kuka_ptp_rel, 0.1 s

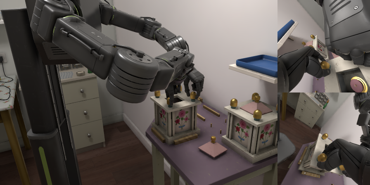R joints 63 41 -86 110 88 -55 -39, 395 -41 178, 0 -2 -100, -19 98 -2, 13, tips 12 22 104, 13 59 105, 6 37 62, -8 34 55, -18 33 50. L joints 65 33 -88 106 45 -55 39, 485 8 177, -2 2 -100, -73 68 3, 13, tips 13 -22 104, 13 -59 105, 6 -37 62, -8 -34 55, -18 -33 50. Torso joints 850. Base. Camera 352 -877 555, -8 92 -37, 100 6 -6

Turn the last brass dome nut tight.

R: PTP_REL {A1 -0.50, A2 2.40, A3 -0.58, A4 3.88, A5 -6.55, A6 5.31, A7 12.99}
R: GRIP(0.0)
R: SET_thumb({thumb_x 1.2, thumb_y 7.2, thumb_z -2.1})
R: SET_index({index_x 1.8, index_y -6.5, index_z -2.2})
R: SET_little({little_x 1.2, little_y 0.0, little_z 0.2})
L: PTP_REL {A1 2.30, A2 1.62, A3 -1.68, A4 -1.61, A5 7.84, A6 7.81, A7 -12.80}
L: GRIP(0.0)
L: SET_thumb({thumb_x 1.0, thumb_y -7.5, thumb_z -2.9})
L: SET_index({index_x 1.2, index_y 6.8, index_z -3.1})
L: SET_middle({middle_x 0.0, middle_y 0.0, middle_z -1.0})
L: SET_little({little_x 1.0, little_y 1.0, little_z 0.2})
